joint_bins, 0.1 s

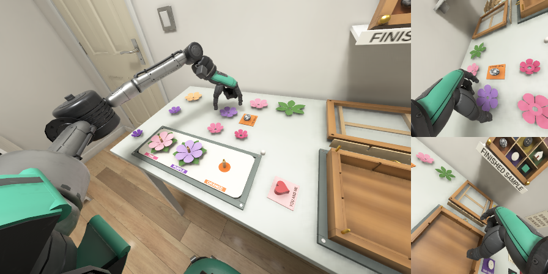R joints 126 73 -83 130 -101 86 -122, 481 -216 970, 0 0 -100, 100 -1 0, 57, tips 15 -2 124, 15 96 125, 6 43 74, -10 40 66, -22 39 59. L joints 100 54 -75 78 105 -67 -34, 645 250 865, 0 -1 -100, -59 81 -1, 57, tips 15 2 124, 15 -96 125, 6 -43 74, -9 -40 66, -21 -39 59. Torso joints 128. Base. Head 31 30. Camera 202 47 1164, 57 45 -69, 50 -86 -15

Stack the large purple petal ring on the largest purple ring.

128 128 128 128 128 128 128 152 128 128 128 128 128 128 128 128 128 128 128 128 128 128 128 125 127 128 127 128 130 124 140 128 124 128 128 132 128 128 128 128 128 128 128 128 128 128 128 128 128 128 128 128
